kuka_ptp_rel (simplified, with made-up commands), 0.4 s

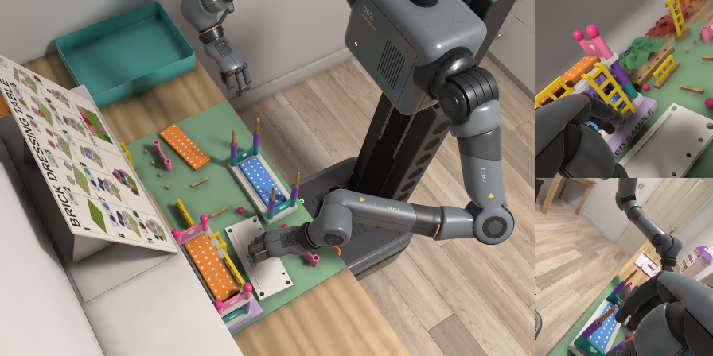R joints 12 77 -13 127 119 -72 -61, 402 -196 249, -3 16 -99, -16 97 16, 34, tips 17 21 124, 26 72 125, 6 72 125, -13 40 67. L joints -1 50 -25 121 37 -53 22, 504 212 114, 0 -13 -99, -93 36 -5, 96, tips 17 11 123, 29 -104 124, 6 -105 125, -18 -105 121. Torso joints 709. Base. Camera 859 647 1415, -29 -41 -86, -87 49 6

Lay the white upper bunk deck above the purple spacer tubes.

R: PTP_REL {A1 -19.85, A2 3.25, A3 18.78, A4 -6.12, A5 9.04, A6 5.16, A7 -5.29}
L: PTP_REL {A1 1.56, A2 -4.17, A3 -2.10, A4 -3.65, A5 -5.14, A6 -1.77, A7 4.69}
